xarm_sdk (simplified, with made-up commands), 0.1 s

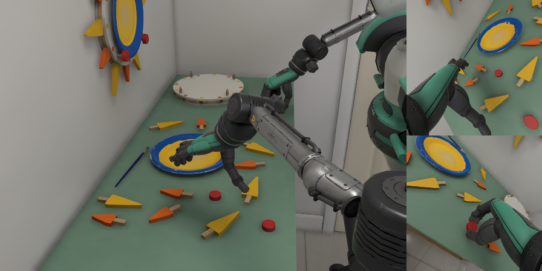R 353 -361 58, 0 0 -100, 100 10 0, 22, tips 15 27 124, 24 63 126, 6 65 126, -10 43 56, -22 42 50. L 463 142 114, 0 -1 -100, -83 56 0, 96, tips 15 36 106, 21 -130 107, 4 -130 108, -13 -131 105, -31 -125 83. Base. Camera 331 878 603, 18 -87 -46, -98 -19 -3
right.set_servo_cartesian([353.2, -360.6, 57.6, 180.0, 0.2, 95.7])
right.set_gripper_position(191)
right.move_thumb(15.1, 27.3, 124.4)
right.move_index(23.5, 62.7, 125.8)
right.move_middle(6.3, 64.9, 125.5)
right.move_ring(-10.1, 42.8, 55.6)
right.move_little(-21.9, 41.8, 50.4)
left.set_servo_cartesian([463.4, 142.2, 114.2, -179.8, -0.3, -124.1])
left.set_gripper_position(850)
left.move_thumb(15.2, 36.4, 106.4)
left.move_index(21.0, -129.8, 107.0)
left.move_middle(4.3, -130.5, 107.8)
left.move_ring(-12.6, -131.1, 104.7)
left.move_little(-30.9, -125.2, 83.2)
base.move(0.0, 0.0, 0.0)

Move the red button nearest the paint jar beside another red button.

right.set_servo_cartesian([352.9, -356.3, 55.8, 180.0, 0.2, 99.3])
right.set_gripper_position(58)
right.move_thumb(16.0, 40.5, 120.5)
right.move_index(22.4, 57.0, 124.2)
right.move_middle(6.3, 57.8, 122.5)
right.move_ring(-10.0, 42.6, 55.8)
right.move_little(-21.3, 41.4, 50.7)
left.set_servo_cartesian([463.6, 142.2, 114.0, -179.9, -0.3, -124.1])
left.move_thumb(15.7, 36.4, 106.6)
left.move_index(21.0, -129.4, 107.0)
left.move_middle(4.4, -130.5, 107.7)
left.move_ring(-12.6, -130.8, 105.0)
left.move_little(-31.1, -125.4, 83.0)
